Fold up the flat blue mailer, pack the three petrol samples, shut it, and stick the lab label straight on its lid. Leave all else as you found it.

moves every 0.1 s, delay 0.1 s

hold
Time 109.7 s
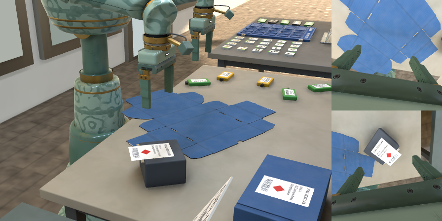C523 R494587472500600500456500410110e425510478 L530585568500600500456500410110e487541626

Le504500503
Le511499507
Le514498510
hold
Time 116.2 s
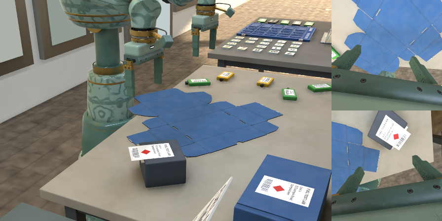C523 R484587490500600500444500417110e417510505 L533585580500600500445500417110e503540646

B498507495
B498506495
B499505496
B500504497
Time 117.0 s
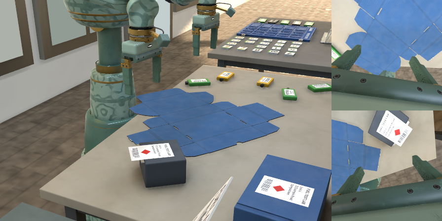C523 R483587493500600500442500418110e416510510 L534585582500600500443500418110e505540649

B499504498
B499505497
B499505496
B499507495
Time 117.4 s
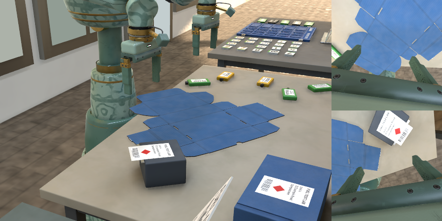C523 R483587495500600500442500419110e416510511 L534585583500600500443500418110e505540650

B499508494
B498508493
B498509493
B498510493
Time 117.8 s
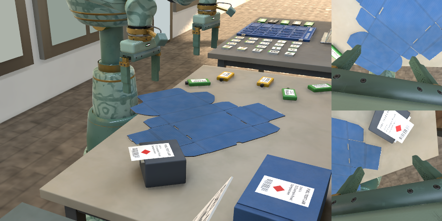C523 R482587497500600500441500420110e415510515 L534585585500600500441500419110e507540651

B498510493
B498510493
B498510493
B498510493
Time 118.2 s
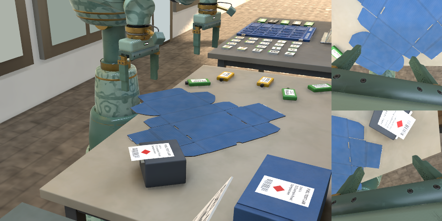C523 R481587500500600500439500421110e414510519 L535585587500600500439500421110e509540654

B498509493
B498508494
B499507495
B499506495
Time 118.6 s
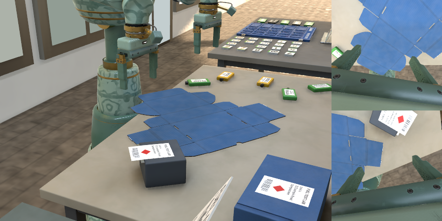C523 R479587503500600500437500422110e414510524 L536585589500600500438500422110e512540657

B499505496
B499504497
B499503498
hold
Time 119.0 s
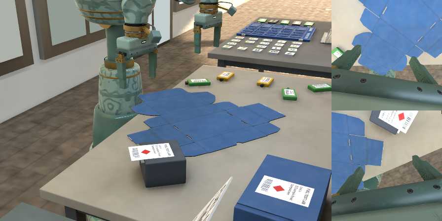C523 R479587505500600500436500423110e413510526 L536585590500600500437500423110e513540658

B500504498
R500500500 B498511492
B496522484
B494532477
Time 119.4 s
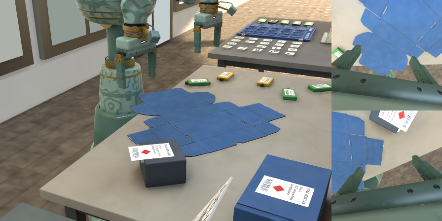C523 R478587506500600500435500424110e413510529 L536585590500600500436500423110e514540659

B493539472
B493542469
B493542469
B493538472
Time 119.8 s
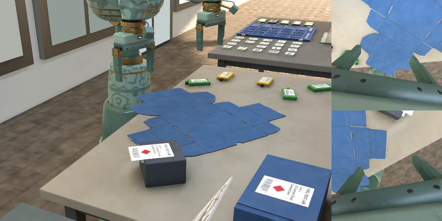C523 R475586520500600500429500429110e412510547 L540585598500600500430500429110e524540668

B494532477
B496522484
B498511492
hold
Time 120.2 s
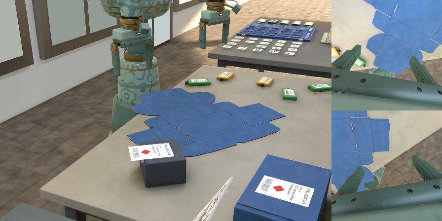C523 R474586531500600499424499435110e412510562 L544585605500600500425500434110e532540675

hold
hold
hold
hold
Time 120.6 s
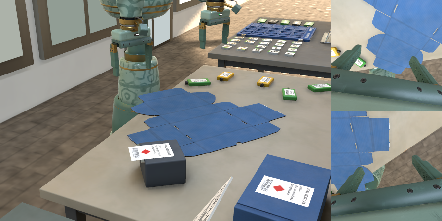C523 R473587530500600500424500435110e412510563 L544585604500600500424500434110e533540675

hold
hold
R502495505500481500497 L488485490500513500497
R504489510500462499492 L477471481500526500492
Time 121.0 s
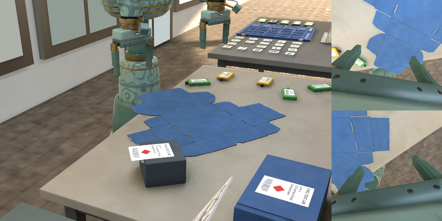C523 R473587531500600500424500435110e412510563 L544585604500600500425500434110e533540676

R504487512500456499500 L473466478500530500500
R504487512501456499495 L473466477500529500500e498484474
R505487511501456499500 L474466477500529500500e510479474
R506488511500456499494 L477469480500528500500e515477475
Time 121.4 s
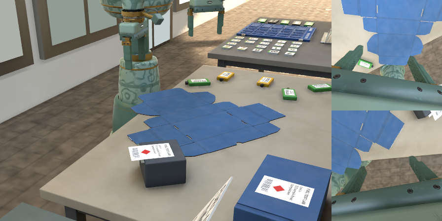C523 R475582535501600500477501403097e410508562 L533571595500600500404500471102e530535665

R506488512500455499500 L486481488500517501500e511485484
R505487513500455499495 L495494497500505501497e504495495
R504487512499456498500 L499499501500500500497
R505487512499456498495
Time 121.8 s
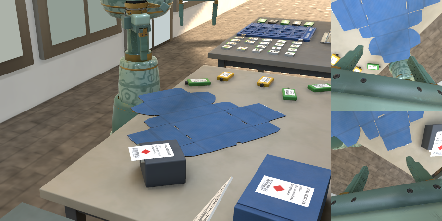C523 R478576540502600501544501410086e409507562 L527562589500600500400500498100e534529658

R505488512500456499500
R505488511500456499500
R505488511499456498500
R505487512499456498500 L500500500
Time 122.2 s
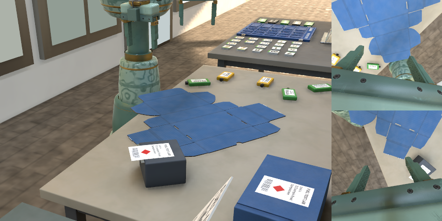C523 R480571545503600502591498458081e409505561 L526562589501600500400501498099e534529658

R504487512499456498500
R505488512499456498500
R505488511499456498500
R505488511499459498500
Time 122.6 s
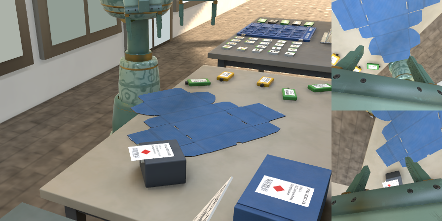C523 R482565550504600503597495525081e409504561 L526562589501600500400501497099e534529658

R503493507499475498500
R501498503500492499500
hold
hold
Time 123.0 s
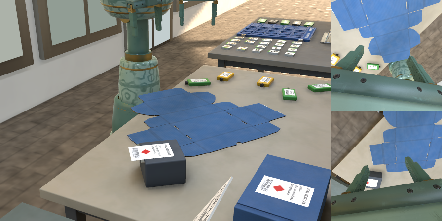C523 R483562553505600504579494561081e409504560 L527562589501600500400501497099e534529658

hold
R500502500 L500502501
R500506500e500506500 L500506501e503505500
R500510501e500510499 L500510500e504510499
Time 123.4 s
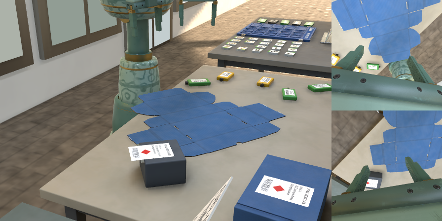C523 R483563553505600504579494561081e409504560 L526563589501600500400501497099e534529658

R500514501e500513498 L500514500e504515499
R500517500e500516498 L500518500e504518500
R499521500e500520499 L500521500e504520500
R499524500e500522500 L500524501e505520500
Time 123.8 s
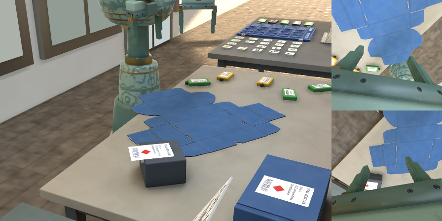C523 R483570553505600504579494561081e409510560 L527571589501600500400501497099e536535658

R500525500e501521500 L500525501e505520501
R500522500e501519499 L500522500500500501500e504519500
R500519501e500519499 L500519500e503519499
R500517501e500518498 L500517500e503519499
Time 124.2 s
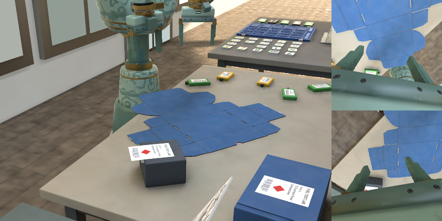C523 R483581553505600504579494561081e409520560 L527581589500600500400500497099e538544659

R500518500e500519498 L500519501e504519499
R500518500e500519498 L500519501e504519499
R500519500e500519498 L500519500e504519499
R500519501e500519498 L500519500e505519499
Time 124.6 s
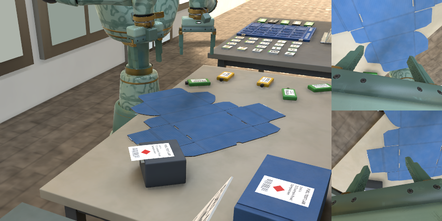C523 R483589553505600504579494561081e409528559 L527590589500600500400500497099e540552658

R500521501e500520498 L499520500e505519499
R499520500e500520498 L499520500e505519499
R499519500e500519498 L500519501e505520499
R500520501e501520498 L500520501e505520499
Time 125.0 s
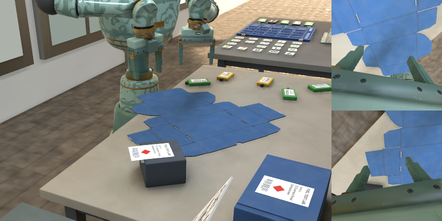C523 R483599553505600504579494561081e409537558 L526599589500600500400500497099e542561658

R500520501e501520498 L500520501e506519498
R500518500e501519497 L500518500e507518498
R500519500e501519497 L500519500e507518498
R500521501e501520498 L500521501e507519498
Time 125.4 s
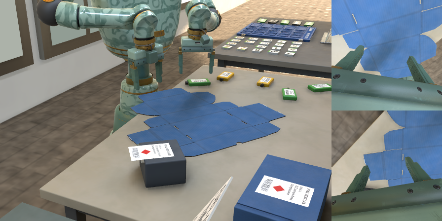C523 R483607553505600504579494561081e409545557 L527608589500600500400500497099e544570657

R500519500e500520497 L500519501e507518498
R499518500e500519497 L500518500e508518497
R499519500e500520497 L500520500e509518497
R500521501e501521497 L500521500e509518497
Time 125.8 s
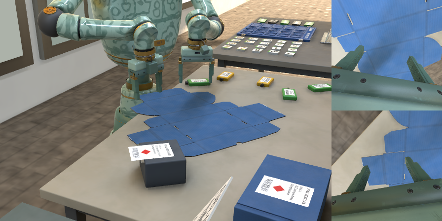C523 R483616553505600504579494561081e409554556 L527617589500600500400500497099e548578656

R500520501e501520497 L500520500e510517497
R500520500e501519497 L500519501e511516497
R500519500e501519497 L500519501e511515496
R500518500e501519497 L500518500e512514495
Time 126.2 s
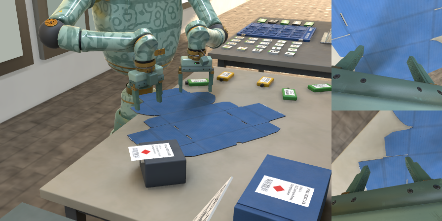C523 R483626553505600504579494561081e409563555 L527626589500600500400500497099e552586655

R500516500e500518496 L500516500e514512494
R500513501e500516495 L499514501e515511493
R500510501e500513496 L500510501e514506494
R499506501e500507498 L500505500e512498495
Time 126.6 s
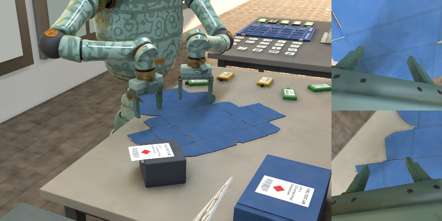C523 R483632553505600504579494561081e409571553 L526633589500600500400500497099e558592653

L500501500e508494497
Le503496499
R500500500
hold
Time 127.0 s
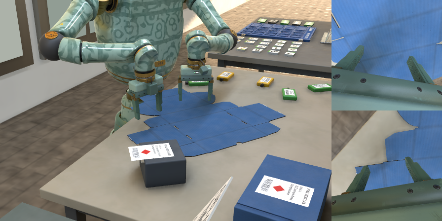C523 R483633553505600504579494561081e408573553 L526633589500600500400500497099e562590651

hold
R501502502500501500500 L502502501
R505510509500504500500 L508510501500498500500
R510518516500507500500 L513517500500496500500
R512521518500509500500 L515520500500496500500
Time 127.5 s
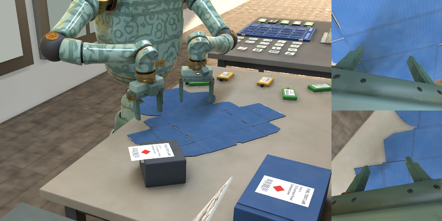C523 R484635555505600504581494558081e410574553 L528635589500600500400500496099e562591652

R511518516500508500500 L515518500500497499500
R506512510500504500500 L508511500
R502506504 L502505500499499500500
R500503501 L500503500
